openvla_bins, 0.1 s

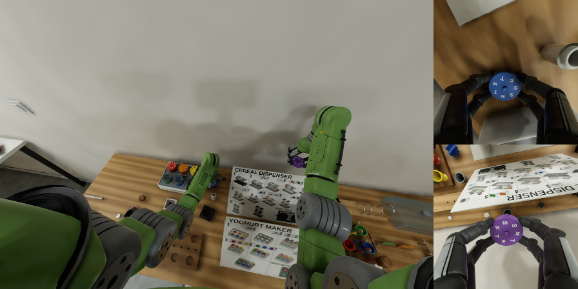R 377 77 666, 0 64 77, -96 -22 19, 39, tips 19 -26 146, 18 29 146, -18 29 146, -18 -26 146. L -30 244 924, 0 64 77, -52 65 -55, 45, tips 19 29 147, 18 -32 147, -18 -32 147, -18 29 147. Base. Camera 882, 0 -64 -77

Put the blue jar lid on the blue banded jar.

122 127 129 128 128 128 49 128 128 128 128 128 128 128 128 128 128 128 128 128 128 128 128 128 128 52 128 119 123 128 140 120 128 140 120 128 116 120 128 128 128
